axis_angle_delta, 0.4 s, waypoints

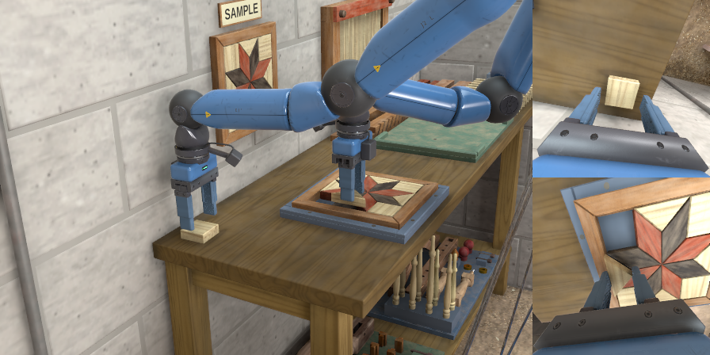R 417 94 64, 0 0 -100, -1 -100 0, 39. L 658 311 45, -1 0 -100, -4 100 0, 70. Base. Camera -103 1245 580, 50 -79 -36, -85 -52 -4

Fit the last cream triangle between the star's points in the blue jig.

right position: 0.0 0.0 -0.9; gripper: 3.5
left position: 0.0 0.1 -1.0
base: 0.0 0.0 0.0
